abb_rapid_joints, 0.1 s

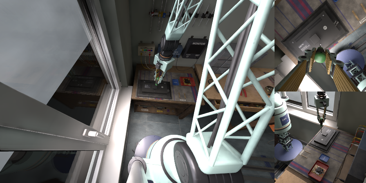R joints -8 33 129 1 18 55, 601 80 245, 0 0 -100, -74 -68 0, 31. Torso joints 211. Camera 50 217 882, 54 5 -84, 9 -100 0
MoveAbsJ [-7.9,32.6,129.5,0.6,17.8,54.7], vmax, fine, tool0;
g_MoveTo 30.5;
Set_torso [210.8];

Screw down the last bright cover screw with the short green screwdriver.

MoveAbsJ [-7.9,32.5,129.3,0.7,18.1,35.2], vmax, fine, tool0;
g_MoveTo 0.0;
